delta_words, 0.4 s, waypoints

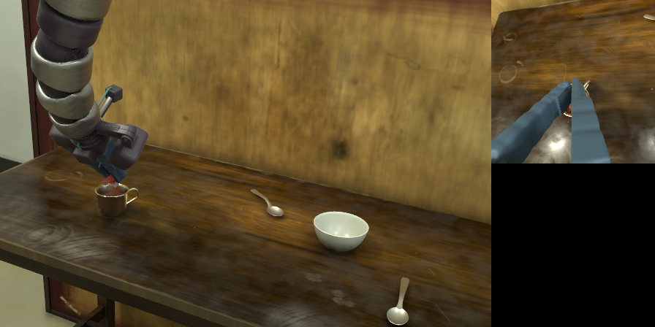R -237 500 1148, 15 73 67, 96 6 -28, 1. Camera 592, 2 37 93, 100 -6 0

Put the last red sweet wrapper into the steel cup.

R left 2 down 26 away 4 cw 1 open 13
